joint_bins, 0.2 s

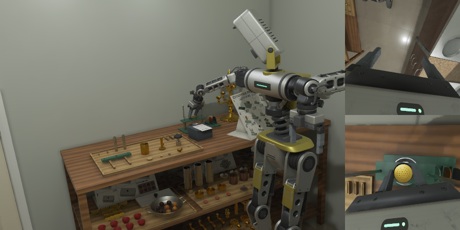R joints 98 129 -116 90 -117 51 49, 112 -735 104, 12 -44 -89, -97 -26 0, 48. L joints 33 114 -30 118 110 -86 15, 286 443 298, 0 0 -100, 0 100 0, 110. Torso joints 485. Base. Camera 1155 1269 774, -39 -88 -28, -90 43 -9

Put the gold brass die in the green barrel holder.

128 128 128 128 128 128 128 133 128 128 128 128 128 128 128 255 128 128 128 128
